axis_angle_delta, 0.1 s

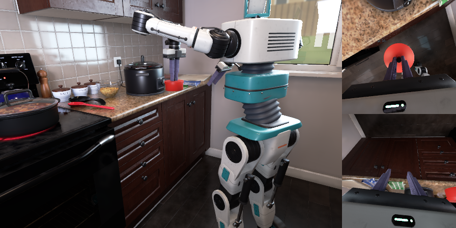R 454 -81 980, 59 19 -79, -31 95 0, 59. L 430 220 1042, 7 1 -100, 15 -99 0, 16. Base. Camera -641 832 1226, 84 -46 -31, -49 -87 -3

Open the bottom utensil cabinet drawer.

right position: 0.0 0.0 0.0
left position: 0.0 0.0 0.1; gripper: 0.0
base: 0.0 0.0 0.8
